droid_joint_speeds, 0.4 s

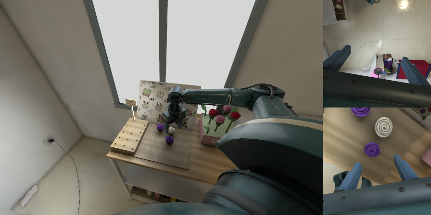R joints 67 71 -79 110 -101 83 45, 405 -345 136, 0 0 -100, -11 -99 0, 71. L joints 121 87 -89 133 115 -112 79, 269 337 359, 0 -1 -100, -48 88 0, 110. Torso joints 414. Base. Head -36 37. Camera 100 -50 596, 65 -46 -60, -58 -81 0

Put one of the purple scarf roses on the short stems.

[-0.18, -0.18, -0.09, -0.16, -0.19, -0.21, 0.00, 0.36, 0.00, 0.00, 0.00, 0.00, 0.00, 0.00, 0.00, 0.00, 0.000, 0.000, 0.000, 0.000, 0.00, 0.00]
